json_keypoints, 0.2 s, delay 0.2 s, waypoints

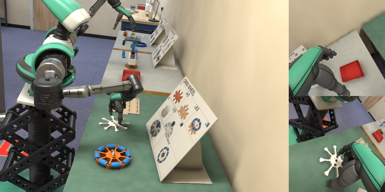R 331 -322 72, 0 0 -100, -34 94 0, 51, tips 15 2 125, 15 92 126, 6 43 75, -10 40 66, -22 39 60. L 420 329 348, 0 0 -100, -100 0 0, 96, tips 15 12 123, 21 -106 124, 4 -106 125, -13 -107 122, -28 -104 102. Base. Camera 171 -1469 663, 22 90 -38, 97 -18 13
{"right": {"points": [331.3, -322.4, 192.3, 343.2, -355.5, 72.2, 318.6, -288.7, 72.5], "thumb": [14.7, 1.6, 124.7], "index": [15.0, 91.9, 125.6], "middle": [5.8, 43.5, 74.7], "ring": [-9.7, 40.2, 66.3], "little": [-21.7, 39.4, 59.7]}, "left": {"points": [419.6, 328.5, 467.8, 361.6, 328.5, 347.8, 477.6, 328.5, 347.8], "thumb": [15.1, 12.0, 123.1], "index": [21.1, -105.7, 124.2], "middle": [4.0, -106.2, 125.3], "ring": [-12.5, -106.9, 121.5], "little": [-28.1, -104.4, 102.2]}, "base": [0.0, 0.0, 0.000]}

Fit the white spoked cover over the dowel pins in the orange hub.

{"right": {"points": [337.8, -264.1, 171.7, 351.9, -296.2, 51.6, 322.9, -231.4, 51.9], "thumb": [14.8, 1.7, 124.7], "index": [15.0, 92.1, 125.6], "middle": [5.8, 43.4, 74.7], "ring": [-9.8, 40.0, 66.8], "little": [-21.4, 39.6, 59.8]}, "left": {"points": [419.8, 328.5, 467.7, 361.7, 328.5, 347.8, 477.7, 328.5, 347.7]}, "base": [0.2, -0.3, -0.001]}
